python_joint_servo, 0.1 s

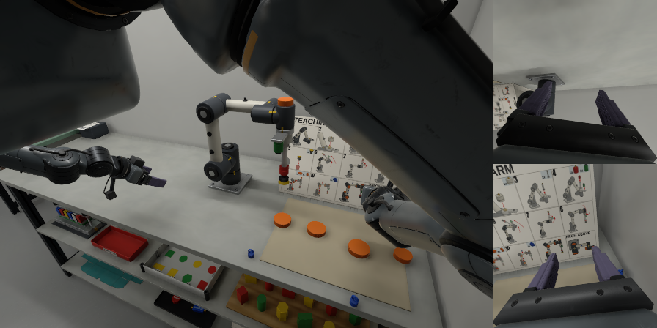R joints 8 54 -47 82 17 -11 -122, 561 -432 139, 90 1 -45, 4 -100 6, 64. L joints -28 47 -35 117 26 -32 22, 347 269 124, 74 -5 -67, 20 97 16, 84. Torso joints 612. Base. Camera -113 -387 585, 74 44 -51, 49 -87 -5
right.servo_j([0.136, 0.948, -0.825, 1.426, 0.304, -0.189, -2.127])
right.gripper.move(0.064)
left.servo_j([-0.485, 0.824, -0.606, 2.038, 0.462, -0.562, 0.384])
left.gripper.move(0.084)
torso.move(0.612)
base.move(0.000, 0.000, 0.000)

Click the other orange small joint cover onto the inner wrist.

right.servo_j([0.042, 0.911, -0.818, 1.348, 0.461, -0.119, -2.106])
left.servo_j([-0.487, 0.825, -0.606, 2.038, 0.464, -0.559, 0.382])
